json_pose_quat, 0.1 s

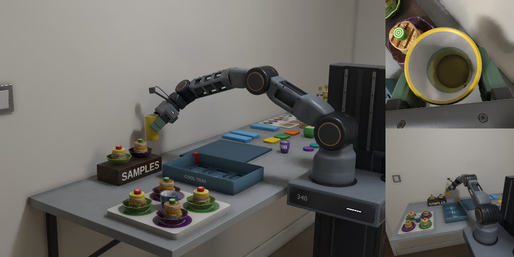R 189 -686 159, 63 -40 -67, -53 -85 0, 55. Base. Camera 1643 627 609, -77 -59 -23, -61 79 1
{"arm": {"position": [0.189, -0.686, 0.159], "rotation": [0.113, 0.878, -0.251, 0.390], "gripper": 0.055}, "base": [0.000, 0.000, 0.000]}

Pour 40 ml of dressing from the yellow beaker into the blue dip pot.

{"arm": {"position": [0.217, -0.651, 0.190], "rotation": [0.099, 0.890, -0.230, 0.382], "gripper": 0.047}}
